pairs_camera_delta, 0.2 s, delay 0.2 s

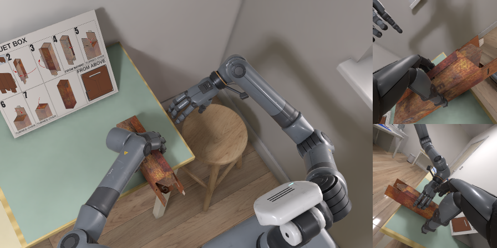R 9 -34 1466, -41 57 71, -74 24 -62, 94, tips 17 -9 123, 29 102 125, 6 101 125, -18 102 122. L -128 106 1533, -14 45 88, -83 43 -35, 78, tips 17 4 124, 28 -92 125, 6 -88 125, -16 -87 121. Base. Camera 1482, 13 -45 -88

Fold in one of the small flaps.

R: position x=+0 y=+0 z=+0 grip=-1 thumb thumb_x=+0 thumb_y=+1 thumb_z=+0 index index_x=+0 index_y=+0 index_z=+0 middle middle_x=+0 middle_y=+0 middle_z=+0 ring ring_x=+0 ring_y=+0 ring_z=+0 | L: position x=+0 y=+0 z=+0 grip=-20 thumb thumb_x=+0 thumb_y=-14 thumb_z=+2 index index_x=-1 index_y=+7 index_z=+0 middle middle_x=+0 middle_y=+8 middle_z=-1 ring ring_x=+0 ring_y=+4 ring_z=+0 | base forward=+0 left=+0 turn_left=+0.0
